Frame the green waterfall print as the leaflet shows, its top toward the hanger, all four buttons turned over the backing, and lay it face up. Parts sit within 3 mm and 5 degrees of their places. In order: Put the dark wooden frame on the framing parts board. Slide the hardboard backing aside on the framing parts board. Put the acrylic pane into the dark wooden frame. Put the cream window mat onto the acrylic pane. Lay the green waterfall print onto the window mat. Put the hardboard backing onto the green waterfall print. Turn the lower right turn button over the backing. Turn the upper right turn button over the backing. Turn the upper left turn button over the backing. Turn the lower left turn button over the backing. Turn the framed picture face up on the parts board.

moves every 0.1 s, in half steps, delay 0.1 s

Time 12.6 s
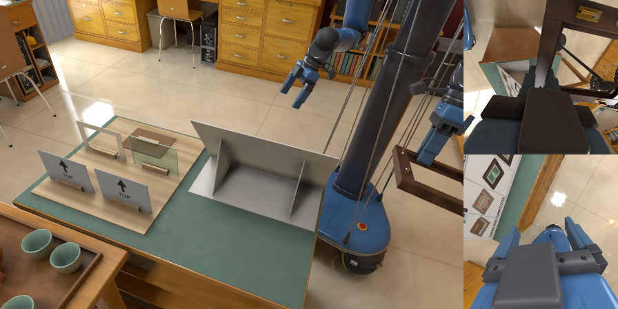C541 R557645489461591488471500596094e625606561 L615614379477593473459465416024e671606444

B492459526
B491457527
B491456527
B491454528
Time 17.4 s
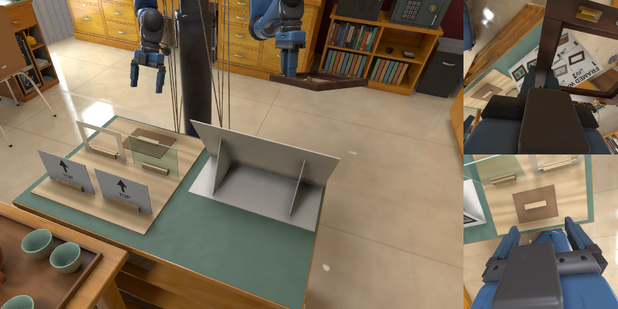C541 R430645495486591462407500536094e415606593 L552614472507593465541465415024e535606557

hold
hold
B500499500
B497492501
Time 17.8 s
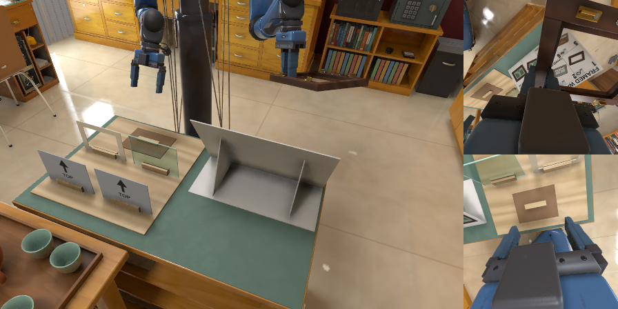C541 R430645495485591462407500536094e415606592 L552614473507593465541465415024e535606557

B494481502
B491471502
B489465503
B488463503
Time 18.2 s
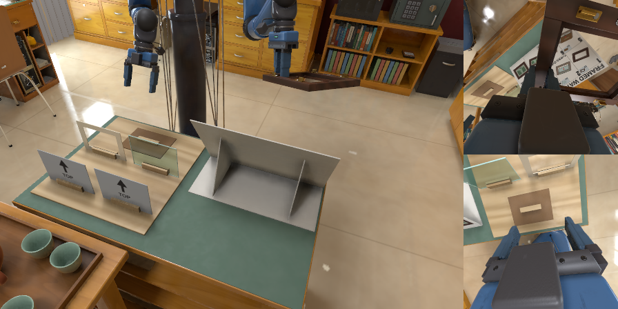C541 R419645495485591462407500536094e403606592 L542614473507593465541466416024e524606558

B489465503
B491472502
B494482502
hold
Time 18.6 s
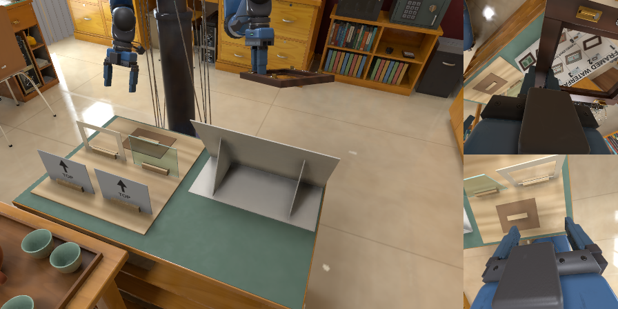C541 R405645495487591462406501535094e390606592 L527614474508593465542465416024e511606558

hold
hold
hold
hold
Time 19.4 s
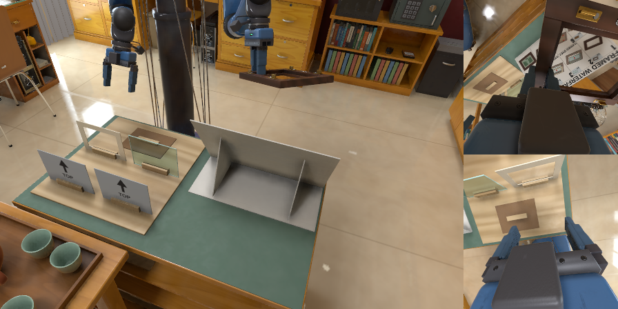C541 R406645495486591462406500535094e390606592 L528614474507593465542465416024e511606558

R506508496503490503460 L498506504499510497500
R509520493508478506460 L492512508500524496500
R512530488514468508460 L487518510501536494500
R515538485517458512500 L484524513501544492500
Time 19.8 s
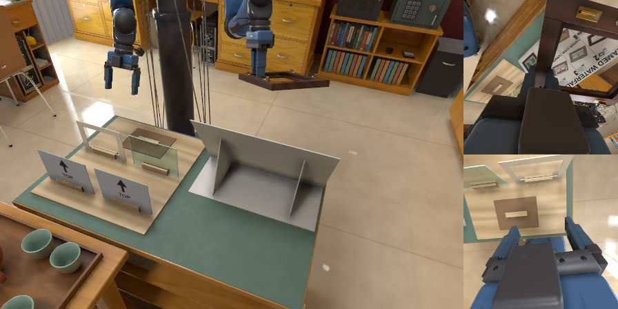C541 R408649493488593465402495520090e392608589 L527617475503594465526465410024e511607561

R520544483519452512460 L483530514502548490500
R522546483519450510470 L482532516502550490500
R522544483518448510500 L482532516501550492500
R520544483518448508500 L482532516499550491500
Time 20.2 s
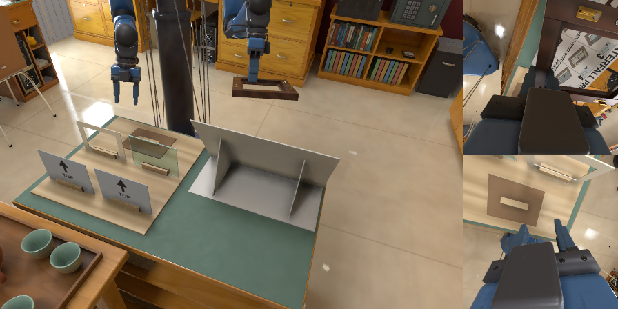C541 R412658490491596474402487486054e394610582 L524624478497594467492467406024e510608565

R520544483518448508500 L482534516500550489500
R521544481517446505500 L481536518500550489500
R523544482516446503500 L480536516499550491500
R520544483514448502500 L480538516501550492500
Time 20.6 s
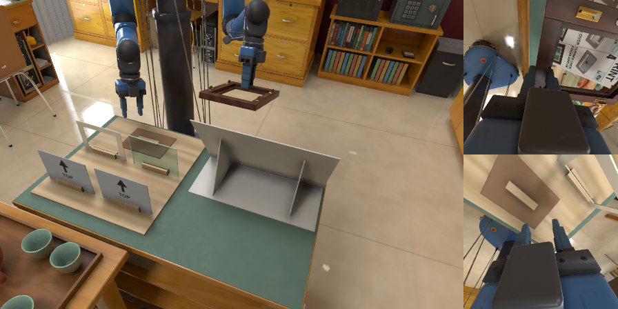C541 R418669485495599486420487441046e398612570 L519633482491595471449470419024e508610571

R520544483514446502500 L478540515502550490500
R520544483515446500500 L479540513502550490500
R520540484513452499500 L478542510502550490500
R517534486510458498500 L477544508503550493500
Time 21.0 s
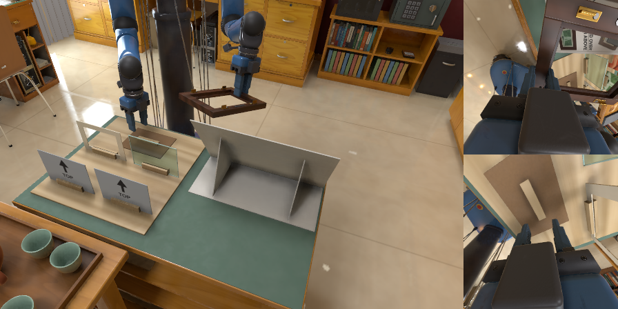C541 R422679481498600496450495414046e401613560 L514643485489597478419478445024e507611573

R514524488508468497500 L478544506504550491500
R507514494505480498500 L479544504504550491500
R503506499 L480546502504550491500
R500500500500498500500 L480546500504550491500
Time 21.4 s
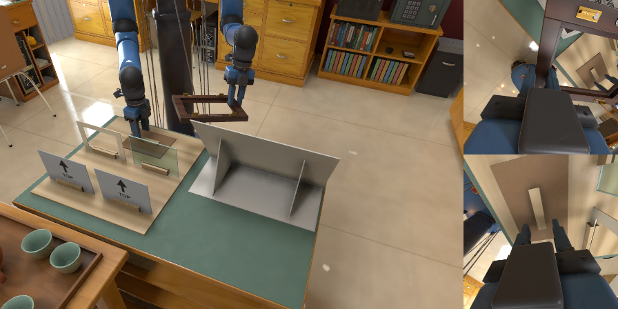C541 R424683479500600500465500406046e402613555 L510654486490599487403487481024e506610572

L479548498507550490500
L480548496507548490500
L479546493507546490500
R500500500 L483542493508540491500
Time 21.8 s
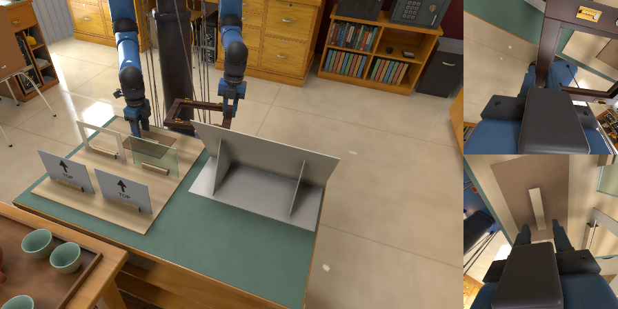C541 R424683479500600500465500406046e402613555 L505665485496600496402497519024e504609568

L489530495506530492500
L493518497502518496500
L496508500502508501500
hold
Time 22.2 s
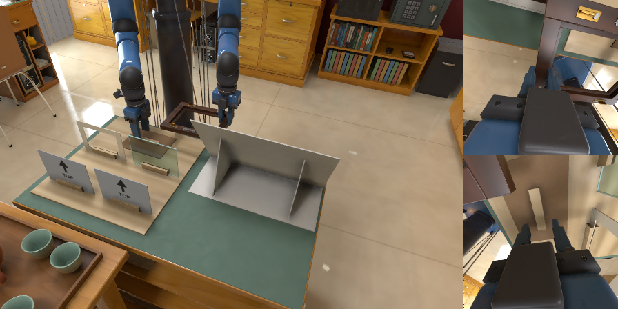C541 R424683479500600500465500406046e402613555 L504670484501600500406501534024e503609565

hold
R500518500
R500534500
R500534500 L498498499501502503500
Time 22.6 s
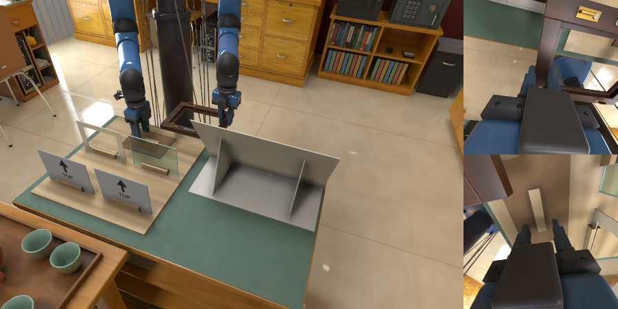C541 R424687479500600500465500406046e402613554 L504670484500600500406501534024e503608565

R501528503500502500460
R501516503500502500460
R500504500500500500460
hold
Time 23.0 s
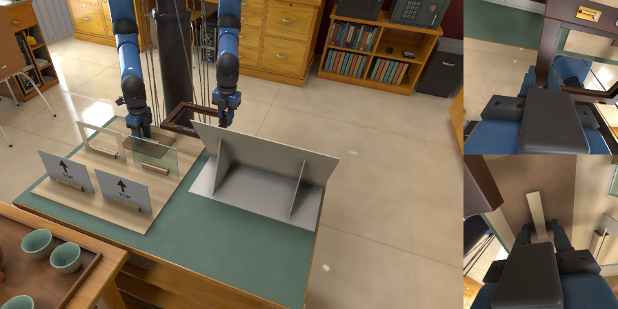C541 R424691479500600500465500406034e402613553 L503670484500600500406500535024e503608564

R499500502500500500466
hold
R499498502 L497498501
R491486505 L481500503
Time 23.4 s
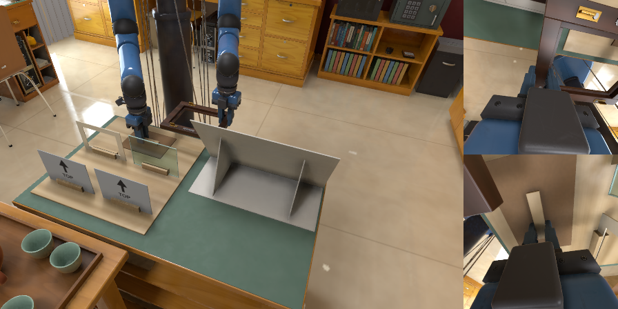C541 R424691479500600500465500406019e402613554 L503670484500600500406500535024e503608564

R479476508 L462504503
R456480516 L442512499
R438492523 L427520493501502503500
R430498527 L427532473
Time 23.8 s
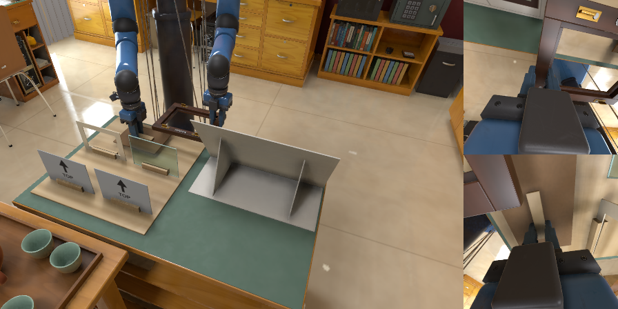C541 R415688483501600500465500406019e401613560 L491674484500600500406500535024e500608563

R428500526499500502500 L437542454500500504500
R430500527 L453546452
R433500526 L466544457
R445506522 L481536474
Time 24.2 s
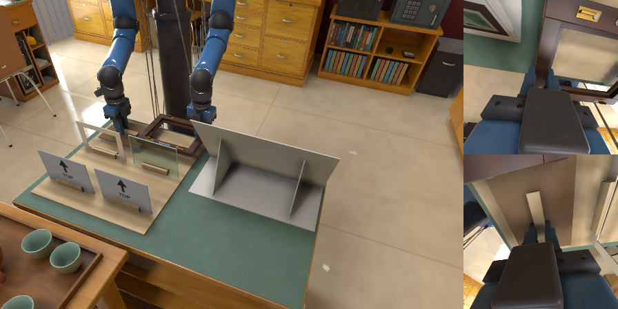C541 R400688489500600500465500406019e401613567 L480684474500600501406500535024e495601549

R458512517 L493526491
R478514510 L500520500
R494514504500500500515 L500516500500500500516
L500508500
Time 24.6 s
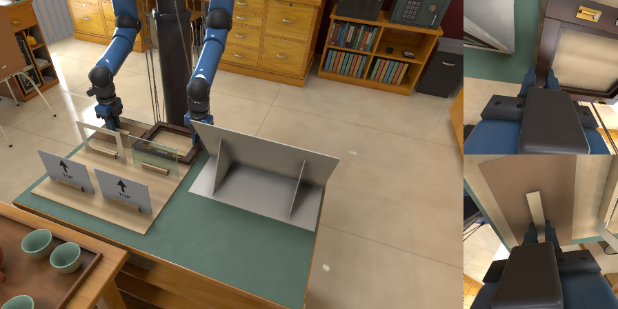C541 R394691491500600500465500406019e401612568 L479690473500600501406500535024e494599544

hold
R500500500
hold
hold
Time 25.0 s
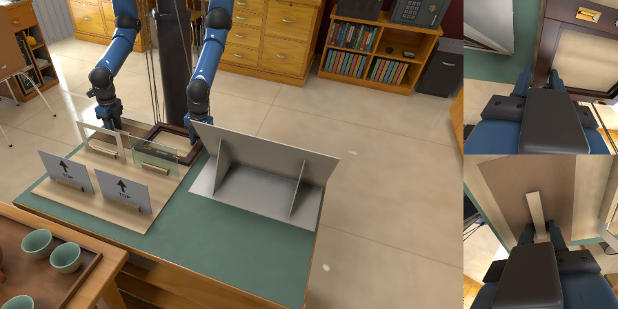C541 R394691491500600500465500406034e401612568 L479690473500600501406499535040e494598544

R500496500 L502496501
R503478499 L502478501
R507458494 L502460505497504503500
R522448479 L512446518494512508500
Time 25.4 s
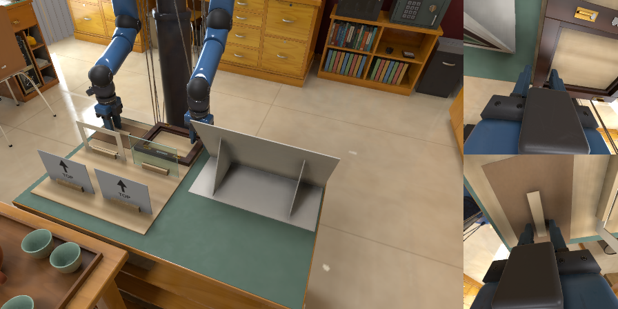C541 R395686490500600500465500406034e401612569 L480685473499600500407499536040e495601548

R540446463 L524440534490520513540
R553444453 L531436544485528520540
R560442445 L537432551483534523540
R565440439 L540428554482536523540
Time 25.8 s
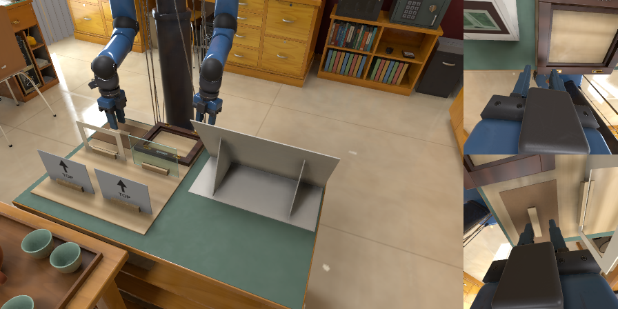C541 R405674480500600500465500406034e401613560 L486671482484598491417491555040e501609567

R566440437 L540426554478536521540
R564444436 L539426556475534522540
R563448433 L539426556474534521528
R565456430 L538428553473532517500
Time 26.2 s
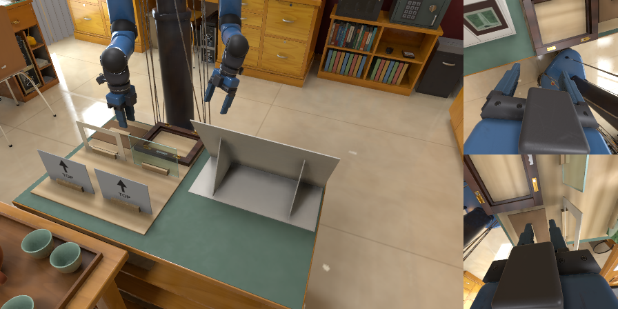C541 R420661466500600500465500406034e404611543 L495654494464591480436491576094e505612584

R564466425 L536434548474530515500
R562480422 L527448538479524513500
R555492423 L518464525487516510500
R542500437 L510480513493508506500
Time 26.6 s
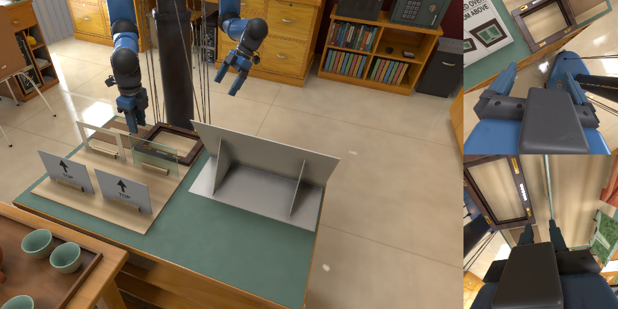C541 R433657449500600500465500406034e411605525 L501642503452584474451499587094e504613591

R529502458 L504494506497502501500
R516502478
hold
hold
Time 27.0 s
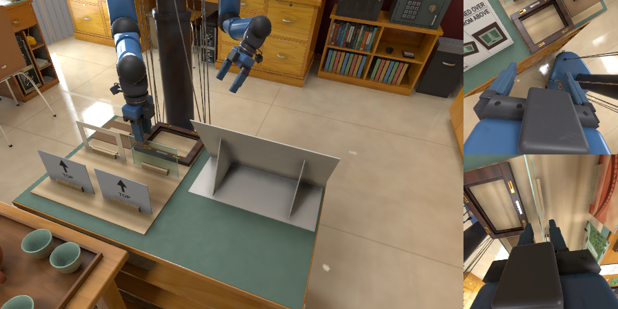C541 R438657443500600500465500406034e414602519 L502641504451583473451500587094e504613592

hold
R500504500
R500518500497500501500
R499532502
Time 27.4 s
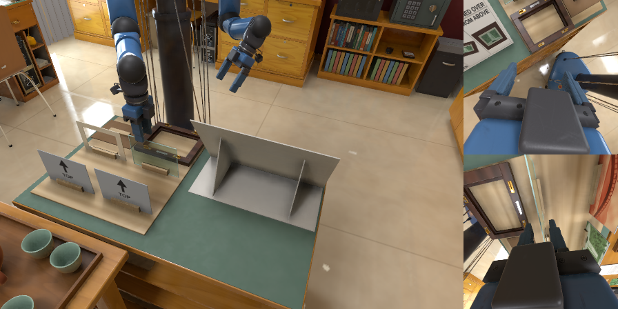C541 R438659443500600499465499406034e413602519 L502641504451583473451500587094e504613592

R499536502497500501500
R499530502496500500500
R501516503
R499506502
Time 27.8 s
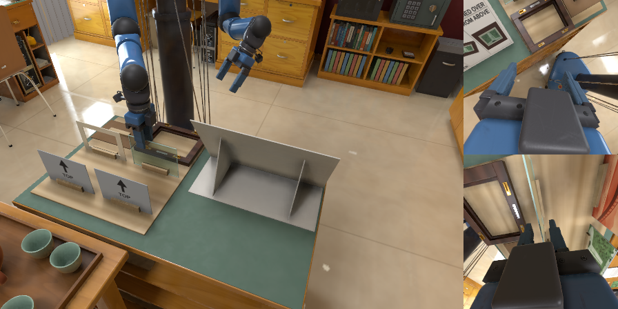C541 R438665443499600497465497406034e413603521 L502641504451583473451500587094e504613592

hold
R500500500500500500466
R500498500
hold
hold
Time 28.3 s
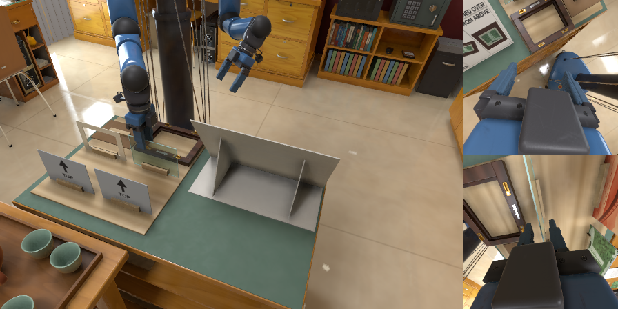C541 R438665443499600497465497406033e413603521 L502641504451583473451500587094e504613592

hold
hold
R500496500
R500476500
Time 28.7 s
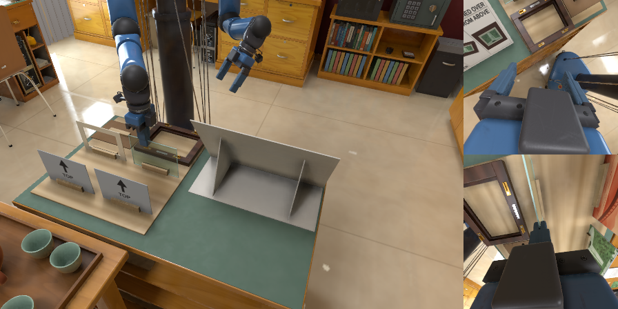C541 R438665443499600497465497406001e413603521 L502641504451583473451500587094e504613592

R501458503
R501456503
R502464505
R506476522504500500500
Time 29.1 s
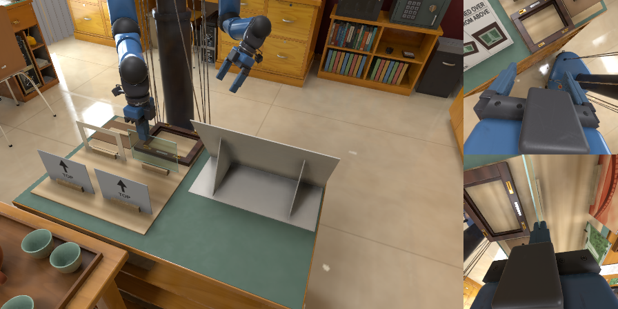C541 R438657444499600497465497406001e413603521 L502641504451583473451500587094e504613592

R511488546508500497500
R518494571510500496500
R524494591515500496500
R527496599516500494500
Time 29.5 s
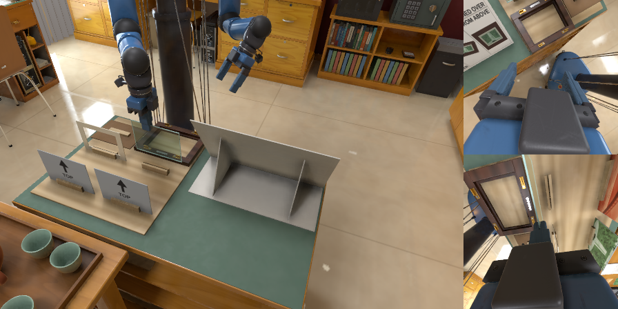C541 R441655456502600503465504406001e412607529 L502641503451583473451500587094e504613592

R527502599516500494500
R525506595518500494500
R524508586518500494500
R518512564513500495500
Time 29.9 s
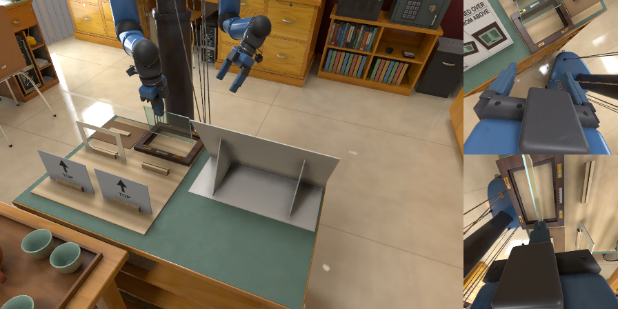C541 R446655475505599514465515407001e410610538 L502641504451583473451500587094e504613592

R512512542508500497500
R506510522
R502506505503500499500
R500504500
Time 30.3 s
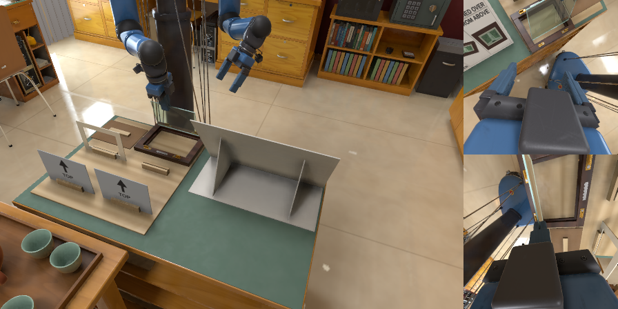C541 R449658485508598520466522409001e409611543 L502641504451583473451500587094e504613592

hold
hold
hold
R496506509497502492500
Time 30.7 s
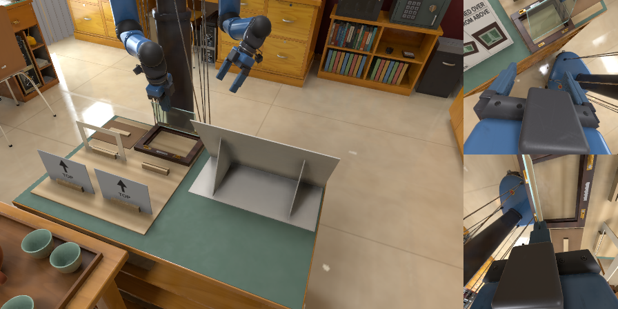C541 R449658485508597521466522409001e409611543 L502641504451583473451500587094e504613592

R494514515495504487500
R495520513496502490500
R497520507
R498512506
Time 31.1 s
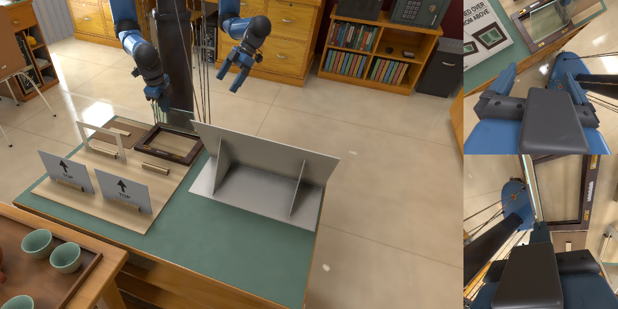C541 R448662487515597518466522409001e406612549 L502641504451583473451500587094e504613592

R498506506502500501500 L501500498
R502502501503500503500
R504502500503498508500
R508504501502498510500
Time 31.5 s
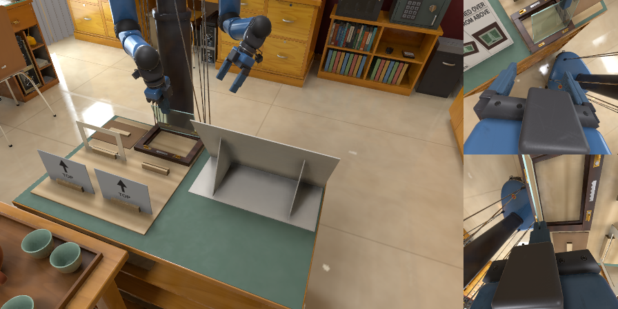C541 R449663488512597520466523409001e406612548 L502641503451583473451500587094e504613592

R508504501503498508500
R506502502
R503502503500500500529
hold
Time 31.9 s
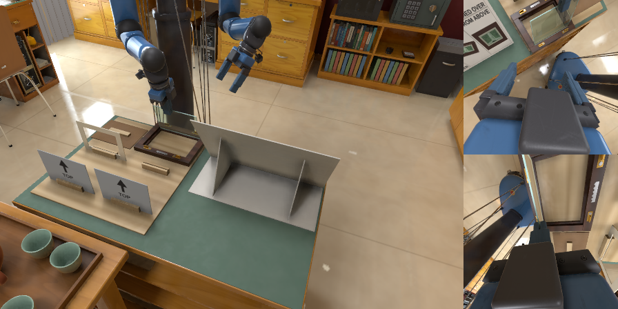C541 R450664488509597521466523409001e408612546 L502641503451583473451500587094e504613592

hold
hold
hold
hold
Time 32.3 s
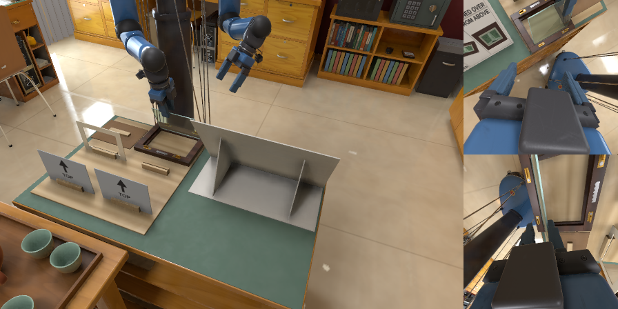C541 R450664488509597521466522409030e408612547 L502641503451583473451500587094e504613592

R499500497
R494506484
R489514469499500502500
R487522460
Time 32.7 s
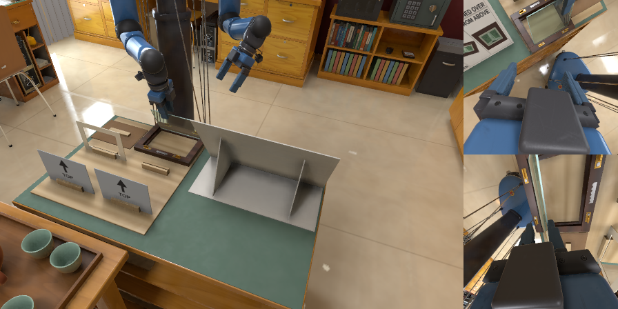C541 R449666485508597521465522409030e408611544 L502641504451583473451500587094e504613592

R484528456
R483530458
R485532463500500500500
R487536469
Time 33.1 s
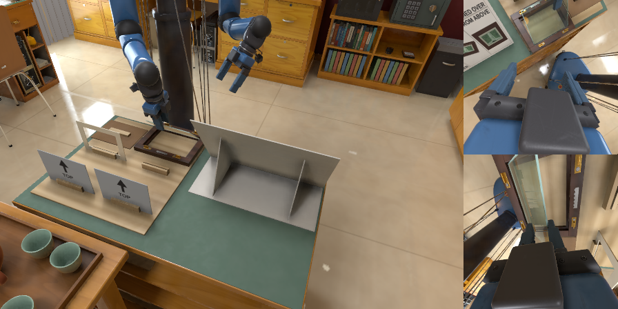C541 R445673475508597521466523409030e410609537 L502641503451583473451500587094e504613592

R490536472
R491536476
R492536479
R494536484
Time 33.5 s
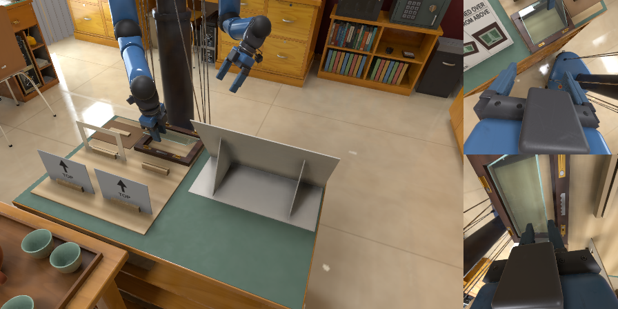C541 R443681470508597521466523409030e411608531 L502641503451583473451500587094e504613592

R495528487
R495516487
R496500485
R496478490
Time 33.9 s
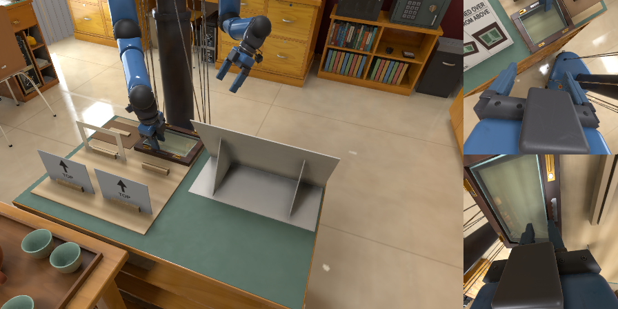C541 R442685467508597521465522409030e412606527 L502641503451583473451500587094e504613592

R498462495
R499472497
hold
hold
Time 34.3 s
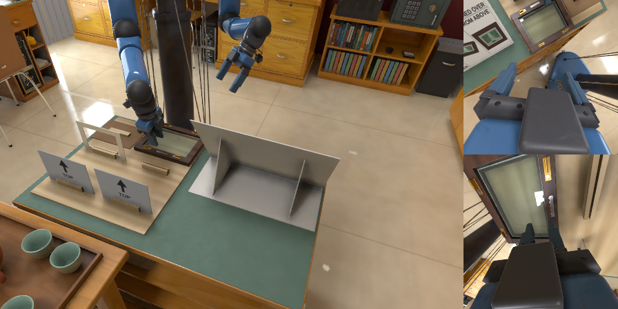C541 R441680466508597521465522409030e411606528 L502641504451583473451500587094e504613592

hold
R484488502499500502500
R466474503497500503500
R446460503492500503500
R431450503490500502504
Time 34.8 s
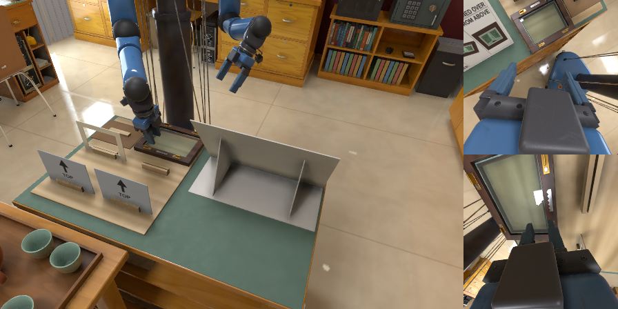C541 R436676466507598519465520408030e409608532 L502641503451583473451500587094e504613592

R422446504490500504500
R420444503490500504500
R418448500490500504500
R415454496491498505500
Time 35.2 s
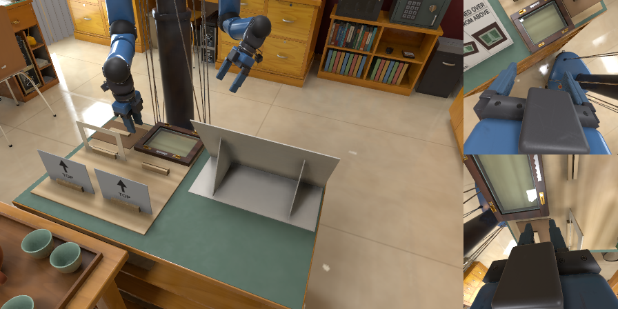C541 R419664467505599510465511407034e403611540 L502641504451583473451500587094e504613592

R411464490491498505500
R408476482491500505500
R412490478492500503500
R422498478494500504500
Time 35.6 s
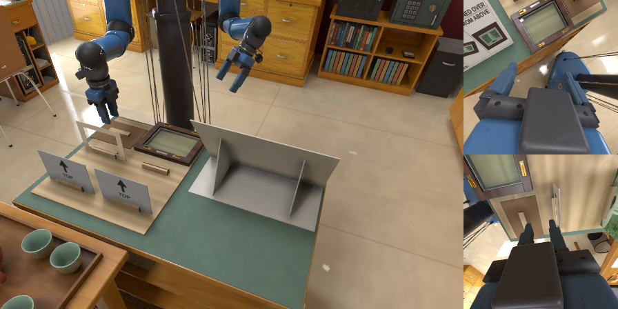C541 R400657464502600503465504406034e400611541 L502641504451583473451500587094e504613592

R444502483496500505500
R466502488497500503500
R483500495
hold
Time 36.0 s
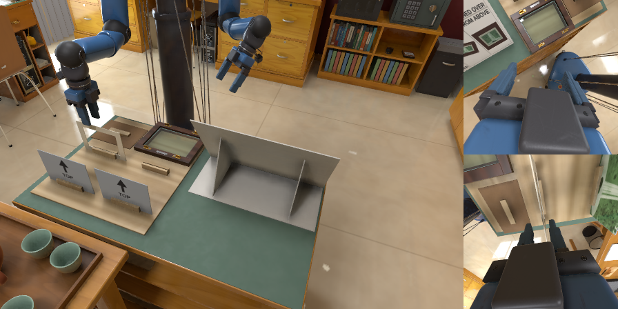C541 R388657461500600500465500406034e398610539 L502641503451583473451500587094e504613592

hold
hold
R501518498
R501536498
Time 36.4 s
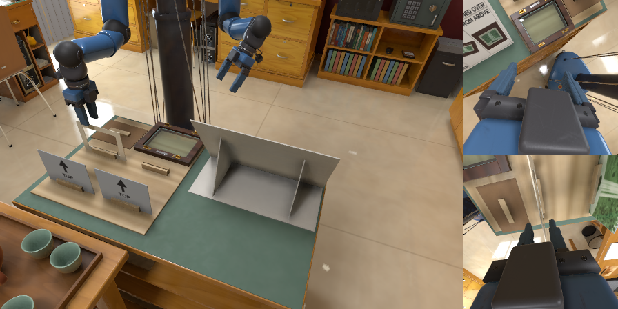C541 R388659461500600500465500406034e398610539 L502641504451583473451500587094e504613592

R500538500498498499500
R500530500
R502516501
hold
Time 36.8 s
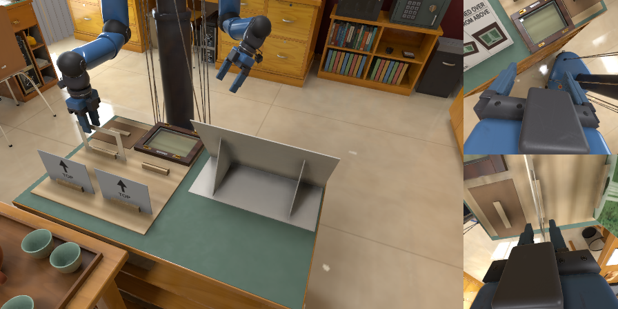C541 R388665461500600500466500406034e398611540 L502641503451583473451500587094e504613592

R500500500
R500500500500500500466
hold
hold
hold
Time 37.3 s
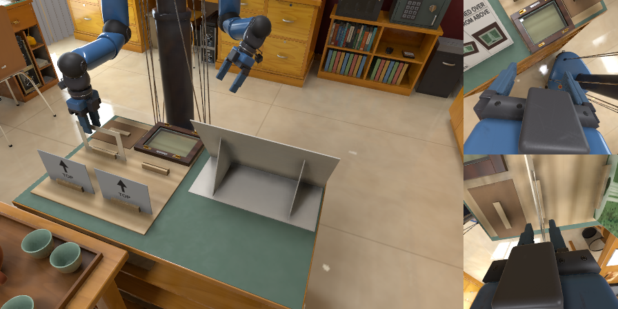C541 R389665461500600500466500406019e398611540 L502641503451583473451500587094e504613592

hold
hold
R500494500
R500476500
